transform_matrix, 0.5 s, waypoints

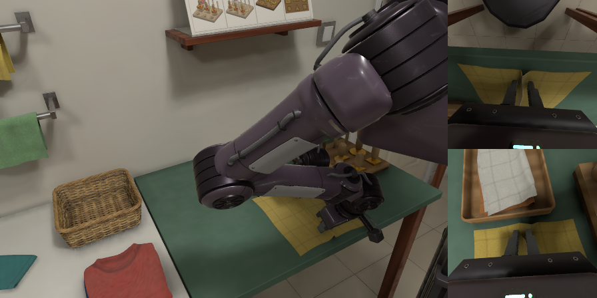R 358 -127 17, 48 -26 -84, -48 -88 0, 14. L 189 -43 16, 39 -22 -90, 48 88 0, 21. Base. Camera 17 622 648, 53 -68 -51, -80 -59 -4
right matrix: 0.733 -0.482 0.480 0.358 -0.404 -0.876 -0.263 -0.127 0.547 -0.001 -0.837 0.017; gripper: 0.014
left matrix: -0.786 0.482 0.387 0.189 0.431 0.876 -0.217 -0.043 -0.444 -0.004 -0.896 0.016; gripper: 0.021
base: 0.000 0.000 0.000

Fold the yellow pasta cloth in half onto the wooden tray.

right matrix: 0.736 -0.482 0.475 0.357 -0.404 -0.876 -0.263 -0.128 0.543 0.002 -0.840 0.015; gripper: 0.013
left matrix: -0.786 0.483 0.387 0.190 0.432 0.876 -0.215 -0.043 -0.443 -0.002 -0.897 0.014; gripper: 0.013
